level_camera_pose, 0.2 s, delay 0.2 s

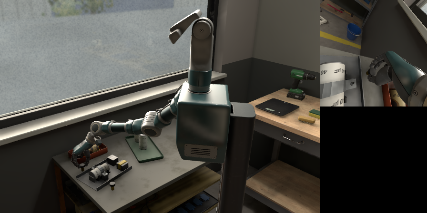R -401 940 1398, 0 100 1, -95 0 -30, 22, tips 15 28 125, 24 64 126, 6 66 125, -10 41 66, -22 39 60. Base. Camera 1800, 0 39 92, 100 -1 0
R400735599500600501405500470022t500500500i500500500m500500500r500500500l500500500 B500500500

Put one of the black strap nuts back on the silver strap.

R400734599500600501405500469006t501511496i499494498m500496498r500500497l501500497
